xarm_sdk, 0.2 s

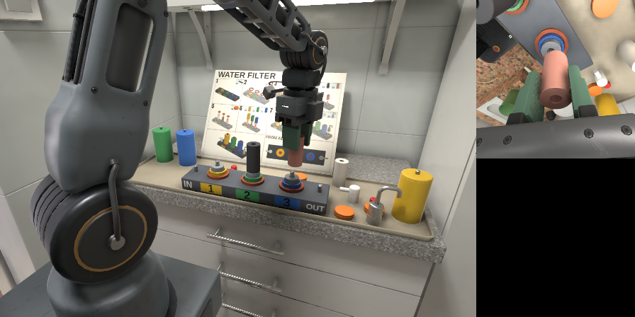R 445 -175 152, 0 0 -100, 91 -42 0, 30. Camera -133 -261 364, 85 33 -40, 36 -93 -2
arm.set_servo_cartesian([445.4, -175.3, 151.5, 180.0, -0.2, 65.0])
arm.set_gripper_position(276)

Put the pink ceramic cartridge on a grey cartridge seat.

arm.set_servo_cartesian([439.1, -171.8, 143.4, 180.3, -0.3, 65.0])
arm.set_gripper_position(251)
